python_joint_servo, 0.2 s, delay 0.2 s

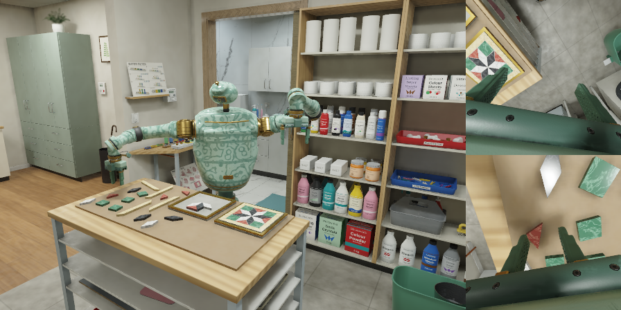R joints 114 116 -107 105 119 -111 56, 238 -611 969, 0 1 -100, 51 86 0, 48. L joints 126 48 -94 89 162 -137 96, 481 286 1219, 0 0 -100, 0 100 0, 110. Torso joints 340. Base. Camera 1949 -209 1555, -96 13 -26, 13 99 0
right.servo_j([1.998, 2.021, -1.873, 1.829, 2.069, -1.933, 0.985])
right.gripper.move(0.048)
left.servo_j([2.203, 0.831, -1.648, 1.555, 2.824, -2.398, 1.671])
left.gripper.move(0.110)
torso.move(0.340)
base.move(0.000, 0.000, 0.000)

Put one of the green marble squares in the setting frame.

right.servo_j([2.085, 1.697, -2.080, 1.414, 2.080, -1.742, 0.862])
right.gripper.move(0.063)
left.servo_j([2.202, 0.832, -1.648, 1.556, 2.824, -2.398, 1.671])
